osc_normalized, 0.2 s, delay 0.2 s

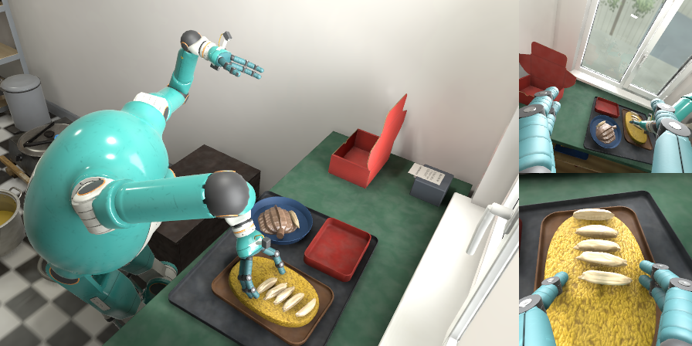R 471 -198 49, 46 -45 -77, -63 -77 7, 102, tips 0 -63 145, 12 56 147, -12 57 147. L 363 322 410, 85 -49 -18, -42 -84 34, 126, tips 0 75 145, 12 -74 147, -12 -74 147. Base. Camera 439 -921 986, -1 79 -62, 100 6 6

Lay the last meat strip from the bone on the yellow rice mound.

[0.032, 0.153, 0.123, -0.009, -0.009, 0.138, -0.52, 0.000, 0.023, 0.003, 0.000, -0.016, 0.001, 0.000, 0.000, 0.000, 0.000, 0.000, 0.000, 0.000, 0.000, 0.000, -1.00, 0.000, 0.000, 0.000, 0.000, 0.000, 0.000, 0.000, 0.000, 0.000, 0.000, 0.000, 0.000]
